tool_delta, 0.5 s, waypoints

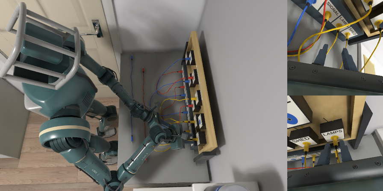R 205 992 237, 80 60 4, 4 2 -100, 25. L 110 1094 323, 81 51 -30, 6 -57 -82, 38. Base. Camera 1173, -2 90 43, 100 3 0

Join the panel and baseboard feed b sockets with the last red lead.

R440499423489501508513 L488472401529508497500 B500500500
